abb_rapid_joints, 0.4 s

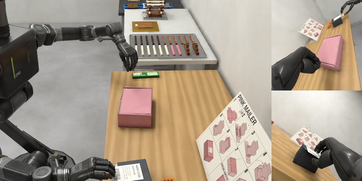R joints 31 37 -5 70 119 -35 -80, 658 -366 82, 74 36 -57, 51 25 82, 26, tips 15 26 125, 21 67 126, 4 68 126, -13 68 122, -27 70 109. L joints 65 60 -45 105 79 -62 1, 540 250 173, 17 -12 -98, -79 58 -21, 0, tips 15 -42 124, 22 -52 126, 4 -50 125, -12 -51 122, -28 -53 109. Torso joints 237. Base. Camera 954 -1036 896, -23 81 -54, 96 28 0
T_ROB_R: MoveAbsJ [31.5,37.2,-4.5,70.0,118.8,-35.1,-80.3], vmax, fine, tool0;
T_ROB_R: g_MoveTo 26.3;
T_ROB_R: Set_thumb [14.9,26.2,124.7];
T_ROB_R: Set_index [21.1,67.3,125.6];
T_ROB_R: Set_middle [4.3,67.7,125.7];
T_ROB_R: Set_ring [-12.7,68.1,121.6];
T_ROB_R: Set_little [-27.3,69.7,109.1];
T_ROB_L: MoveAbsJ [65.2,60.4,-44.8,104.9,79.5,-62.1,0.6], vmax, fine, tool0;
T_ROB_L: g_MoveTo 0.0;
T_ROB_L: Set_thumb [14.7,-42.5,123.9];
T_ROB_L: Set_index [21.7,-52.1,125.7];
T_ROB_L: Set_middle [3.5,-49.8,125.3];
T_ROB_L: Set_ring [-12.4,-51.3,121.6];
T_ROB_L: Set_little [-27.8,-53.3,109.4];
Set_torso [236.5];
Set_base [0.0,0.0,0.0];

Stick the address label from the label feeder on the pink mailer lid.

T_ROB_R: MoveAbsJ [33.5,36.2,-5.5,68.2,118.0,-35.1,-80.6], vmax, fine, tool0;
T_ROB_R: Set_thumb [15.1,26.1,124.7];
T_ROB_R: Set_index [21.0,67.1,125.7];
T_ROB_R: Set_middle [4.3,67.6,125.7];
T_ROB_R: Set_ring [-12.7,68.4,121.7];
T_ROB_R: Set_little [-27.4,69.6,109.1];
T_ROB_L: g_MoveTo 0.2;
T_ROB_L: Set_thumb [15.5,-44.8,123.1];
T_ROB_L: Set_index [20.8,-49.2,124.8];
T_ROB_L: Set_middle [3.6,-49.4,125.1];
T_ROB_L: Set_ring [-12.4,-51.2,121.6];
T_ROB_L: Set_little [-27.7,-53.5,109.4];
